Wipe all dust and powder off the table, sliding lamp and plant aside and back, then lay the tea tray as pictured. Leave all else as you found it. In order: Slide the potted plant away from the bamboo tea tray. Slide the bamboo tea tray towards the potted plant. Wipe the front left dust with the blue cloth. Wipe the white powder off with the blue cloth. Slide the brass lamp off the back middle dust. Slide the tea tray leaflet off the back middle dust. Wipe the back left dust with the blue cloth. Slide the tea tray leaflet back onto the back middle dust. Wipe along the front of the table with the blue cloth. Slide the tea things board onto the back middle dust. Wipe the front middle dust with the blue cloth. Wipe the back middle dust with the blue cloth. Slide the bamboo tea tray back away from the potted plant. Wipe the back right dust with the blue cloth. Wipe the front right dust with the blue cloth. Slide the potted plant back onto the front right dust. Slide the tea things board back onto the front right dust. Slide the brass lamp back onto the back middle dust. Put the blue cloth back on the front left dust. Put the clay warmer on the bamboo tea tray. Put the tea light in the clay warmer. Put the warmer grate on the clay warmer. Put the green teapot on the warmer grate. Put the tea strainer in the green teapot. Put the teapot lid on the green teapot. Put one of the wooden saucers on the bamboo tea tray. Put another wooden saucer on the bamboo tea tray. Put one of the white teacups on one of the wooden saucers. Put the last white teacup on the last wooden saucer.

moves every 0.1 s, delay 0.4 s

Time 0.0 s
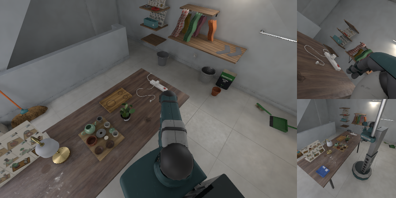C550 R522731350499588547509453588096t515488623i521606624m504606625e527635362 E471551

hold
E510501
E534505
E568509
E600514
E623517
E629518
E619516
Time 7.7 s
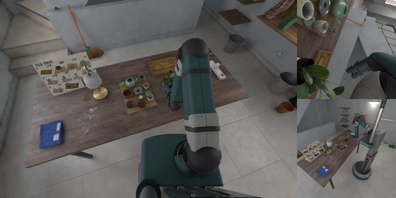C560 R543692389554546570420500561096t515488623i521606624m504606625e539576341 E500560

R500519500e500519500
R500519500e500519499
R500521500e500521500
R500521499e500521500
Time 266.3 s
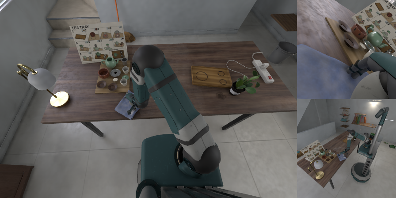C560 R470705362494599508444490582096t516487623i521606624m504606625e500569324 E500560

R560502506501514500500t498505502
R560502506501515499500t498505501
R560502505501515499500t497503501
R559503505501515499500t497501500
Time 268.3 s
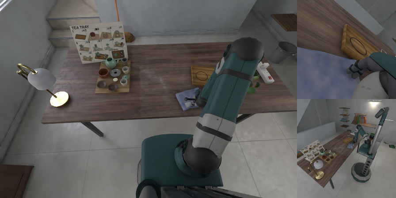C560 R589705370504600509544490589096t515491623i521606624m504606625e573568330 E500560

R556502491500510499500t499502500
R549502482501510498500
R533502476501508498500
R516502476501506499500
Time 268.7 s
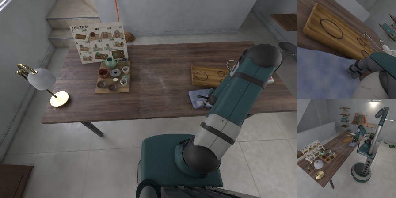C560 R616705370505600508560491580096t515491623i521606624m504606625e587570324 E500560

R506502484
R502502493
hold
hold
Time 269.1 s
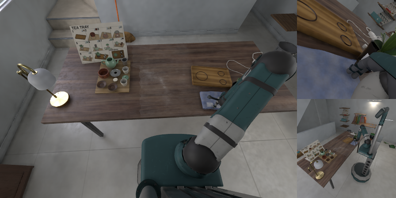C560 R630705362506600507569490572096t516492623i521606624m504606625e594571318 E500560

hold
hold
Rt497500500
hold
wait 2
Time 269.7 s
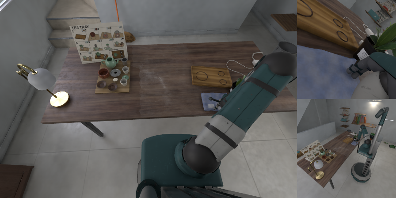C560 R631705360507600507570490571096t516493623i521606624m504606625e594570317 E500560

Rt497501500
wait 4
R500491500
R498481501
R490482507500497499500
R482490514500495500500t500497500
R482502515500495500500t502495500
R486512512500496500500
R492517507
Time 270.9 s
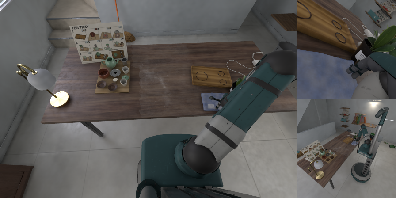C560 R630701360507599508569490571096t514493623i521606624m504606625e593567316 E500560

R498516501
R506510492500502500500
R511504485500504500500t500499500
R499503485500502500500
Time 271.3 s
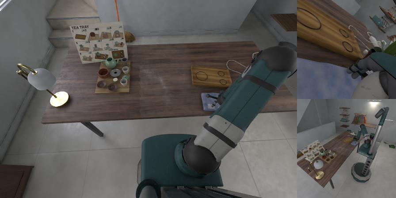C560 R623702366507599508564490576096t515488623i521606624m504606625e590569320 E500560

R480503489501498499500
R461502494500494499500t498500499
R449502497500491500500t500499499
R443503499501489500500t502498499
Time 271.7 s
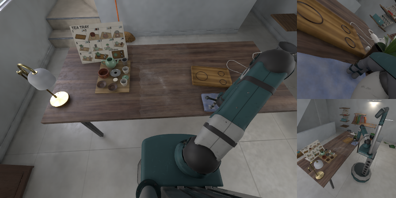C560 R626705363506600507566490574096t517488623i521606624m504606625e592570319 E500560

R442502500501488500500
R442502500501488500500t504498500
R442502500501487500500t506499500
R442502500500487500500t506501500
